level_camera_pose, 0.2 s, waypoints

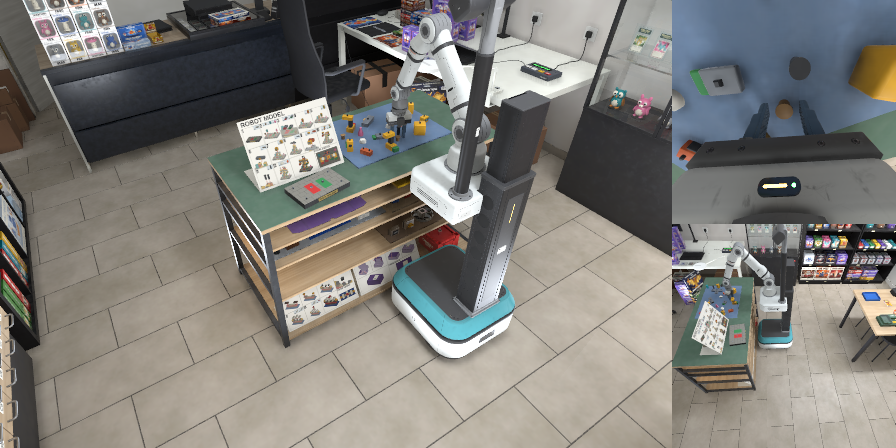R 256 1087 1899, 0 100 0, 99 0 17, 43. Base. Camera 1120, -3 65 76, 100 4 0
R564772725500600500599500517043 B500500500

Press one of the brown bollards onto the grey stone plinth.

R564773725500600500599500517043
